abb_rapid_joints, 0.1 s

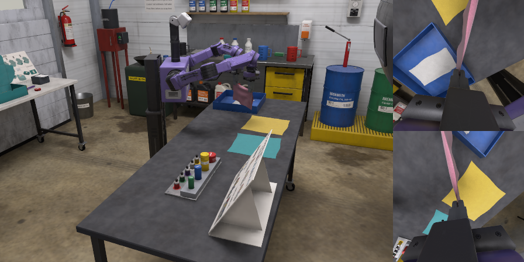R joints 117 39 74 84 -31 -115 -35, 552 -198 217, 0 0 -100, 89 45 0, 3. L joints 113 15 86 87 -31 -113 46, 464 -17 217, 0 0 -100, -90 -44 0, 3. Torso joints 673. Base. Camera 331 -2223 817, -6 91 -40, 100 6 -2
T_ROB_R: MoveAbsJ [116.9,38.9,74.5,84.4,-31.3,-115.3,-34.9], vmax, fine, tool0;
T_ROB_R: g_MoveTo 2.6;
T_ROB_L: MoveAbsJ [112.7,15.0,85.8,87.4,-30.7,-113.3,45.5], vmax, fine, tool0;
T_ROB_L: g_MoveTo 2.9;
Set_torso [673.3];
Set_base [0.0,0.0,0.0];

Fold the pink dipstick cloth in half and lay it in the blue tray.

T_ROB_R: g_MoveTo 5.2;
T_ROB_L: g_MoveTo 5.9;
